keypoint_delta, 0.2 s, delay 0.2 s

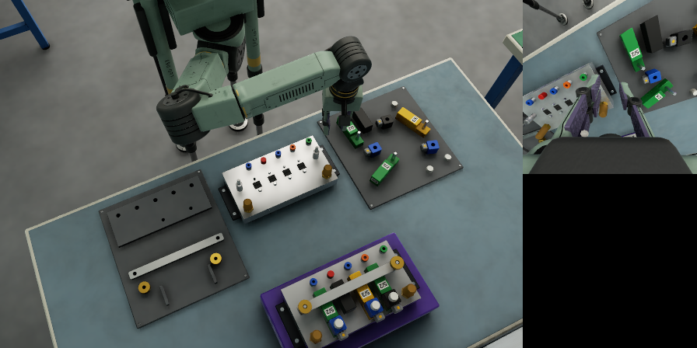R 162 1025 643, -1 100 0, 100 1 -1, 31. Base. Camera 1149, -2 90 44, 100 2 0

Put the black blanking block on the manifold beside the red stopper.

R580539569504500482498499518 B500500500
